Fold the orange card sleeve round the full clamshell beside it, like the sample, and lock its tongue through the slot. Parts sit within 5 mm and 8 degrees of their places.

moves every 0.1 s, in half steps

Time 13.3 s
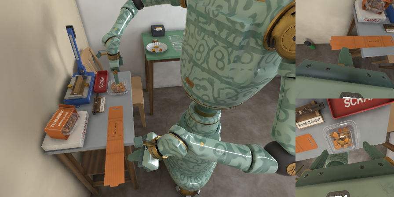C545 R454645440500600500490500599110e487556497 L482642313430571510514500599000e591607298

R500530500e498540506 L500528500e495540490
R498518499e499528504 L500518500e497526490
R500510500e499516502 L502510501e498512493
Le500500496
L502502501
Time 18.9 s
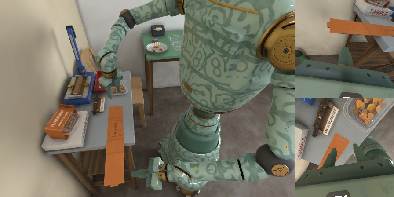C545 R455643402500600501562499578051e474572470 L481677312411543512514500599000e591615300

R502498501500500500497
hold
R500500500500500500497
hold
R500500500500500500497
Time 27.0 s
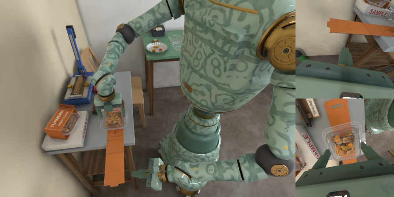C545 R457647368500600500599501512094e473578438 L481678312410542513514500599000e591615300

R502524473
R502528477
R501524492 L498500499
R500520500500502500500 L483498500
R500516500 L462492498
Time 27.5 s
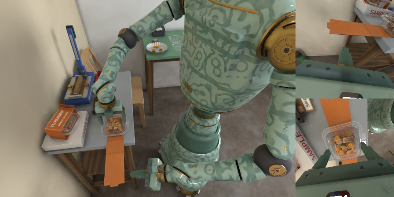C545 R457654364500600500599500512094e476581432 L478677312410542513514500599000e589615300

R500506500492500499500 L441480497
R500502500479500499500 L432460500
R499502502469500497500 L452432514
R500502504463500497500 L477410526
R502502505461500496500 L493402536
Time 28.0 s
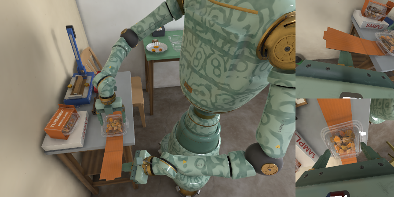C545 R457653364503597477599500512094e477585442 L467662315410542513514500599000e584616301

R503504503459500495500 L494402545
R500504504459500495500 L493408553
R500504506459500495500 L492412561
R500506506461500496500 L492422567
R500506506461500496500 L490430577
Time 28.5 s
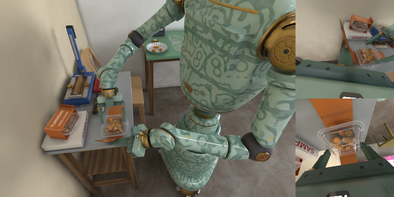C545 R457652364507582443599500512095e484594458 L465639331410542513514500599000e586620314

R502508507461500496500 L489438586
R502508507463500495500 L487446591
R502508507463500495500 L487460598
R500510506465502495500 L488476600
R500510506472502496500 L490506595
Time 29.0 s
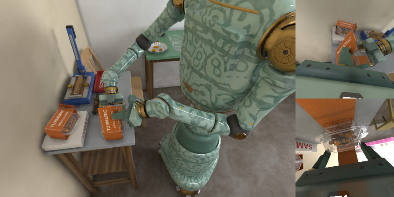C545 R457652365510556417599500512095e493602465 L462629355410542513514500599000e581623335

R500510506482502497500 L490534584e491496546
R500512504492500499500 L493542559e494498517
R501512503500500500515 L495534535e495500502
L498520516e497500497
Le500500496
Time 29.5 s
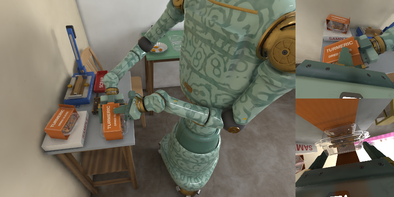C545 R457654365510550414599500512110e496605465 L460637367410542513514500599000e579622342

L503500499
R501498503
R498486516502500501500
R495472535506500500500 L500502500
R493468559518500503500 L500508506e499500497
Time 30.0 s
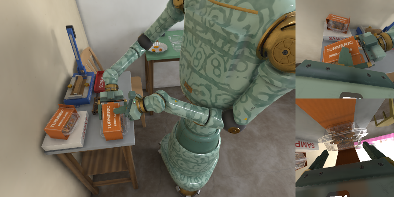C545 R456650370510554416599500512110e496603469 L461638367410542513514500599000e579622341

R491472574535500505500e477450560 L500518511e497500497
R492484578545498504500 L499524513e497500501
R492498572552498505500 L498526510e498500506
R493516559555500506500 L499526508e499500502
R495530547555500506497 L500522504e498500495
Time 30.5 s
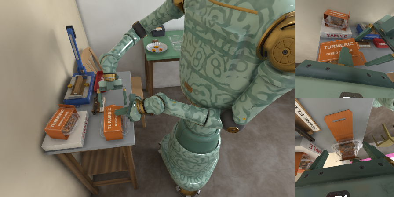C545 R454650388506584446599500512110e488590479 L460644369410542513514500599000e579622342

R496538539555500506500 L501514503e498500495
R495538537555500506497
R495536535555500506500
R496532533552500505497
R499524525539500504500
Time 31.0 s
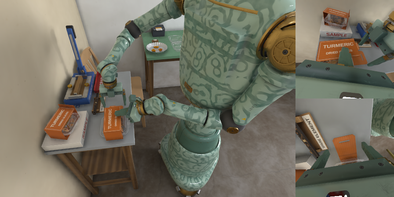C545 R453659397501600491599500511101e480585468 L460645369410542513514500599000e578622341

R500514517526498504497
R501506509515498501500
R499502502506500500497
R500502500
R502500501502500501497
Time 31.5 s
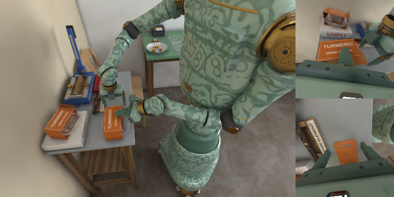C545 R453661399500600500599500512092e478584464 L460645369410542513514500599000e578622341

hold
hold
hold
R501518503498502499500 L500506500
R502536505498504499500 L500514500
R502538505 L500518500
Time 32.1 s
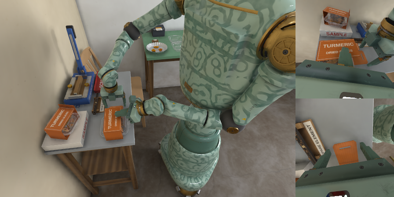C545 R453665400500600500599500511092e479586463 L460647369410542513514500599000e578622341

R501528503 L502518501
R501516503 L502516501
L500512500
L498508499
hold
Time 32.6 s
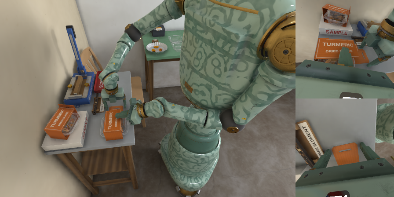C545 R453667400500600500599500510091e479587463 L460650370410542513514500599000e578622342

hold
R501508503500500500485
hold
hold
hold
hold
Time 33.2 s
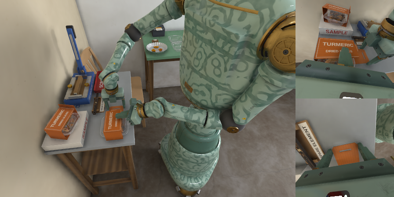C545 R453667400500600499599500510079e479587463 L460650370410542513514500599000e578622342

R501508503500500500496
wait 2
R502494501496500499500
R501482498490500498500
R500468494484500498500
R502462490481500499500 L503502499
R501460485477500498500
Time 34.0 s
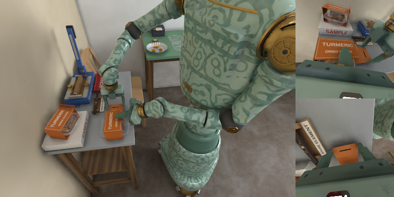C545 R453662399501599490599500510079e480586468 L460650370410542513514500599000e578622342

R503458482475500497500
R502460477475500497500
R503464475475500497500
R502470471477500498500
R502478471479500499500
